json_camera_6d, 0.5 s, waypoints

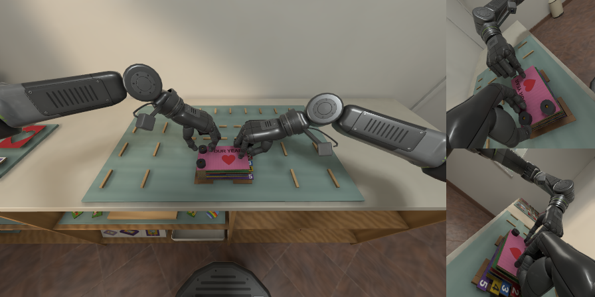R 57 20 440, -37 61 70, -93 -24 -28, 0, tips 21 44 80, 17 50 125, 6 43 74, -10 40 66, -22 39 60. L -62 -5 452, 0 66 75, -99 8 -7, 31, tips 15 -24 124, 24 -70 126, 6 -70 125, -10 -40 66, -22 -39 59. Base. Head 0 36. Camera 419, 0 -66 -75
{"right": {"position": [0.057, 0.020, 0.440], "rotation": [0.004, 0.753, -0.658, -0.931, -0.238, -0.278], "gripper": 0.000, "thumb": [0.021, 0.044, 0.080], "index": [0.017, 0.050, 0.125], "middle": [0.006, 0.043, 0.074], "ring": [-0.010, 0.040, 0.066], "little": [-0.022, 0.039, 0.060]}, "left": {"position": [-0.062, -0.005, 0.452], "rotation": [0.105, 0.746, -0.658, -0.994, 0.080, -0.069], "gripper": 0.031, "thumb": [0.015, -0.024, 0.124], "index": [0.024, -0.070, 0.126], "middle": [0.006, -0.070, 0.125], "ring": [-0.010, -0.040, 0.066], "little": [-0.022, -0.039, 0.059]}, "base": [0.000, 0.000, 0.000], "head": [0.002, 0.629]}

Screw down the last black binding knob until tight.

{"right": {"position": [0.056, 0.033, 0.453], "rotation": [0.006, 0.748, -0.664, -0.939, -0.224, -0.261], "gripper": 0.000, "thumb": [0.021, 0.044, 0.080], "index": [0.016, 0.055, 0.126], "middle": [0.006, 0.043, 0.075], "ring": [-0.010, 0.041, 0.066], "little": [-0.022, 0.039, 0.060]}, "left": {"position": [-0.063, -0.004, 0.454], "rotation": [0.104, 0.745, -0.659, -0.995, 0.079, -0.068], "gripper": 0.020, "thumb": [0.015, -0.029, 0.124], "index": [0.023, -0.063, 0.126], "middle": [0.006, -0.064, 0.125], "ring": [-0.010, -0.041, 0.066], "little": [-0.021, -0.039, 0.059]}, "base": [0.000, 0.000, 0.000], "head": [0.002, 0.628]}
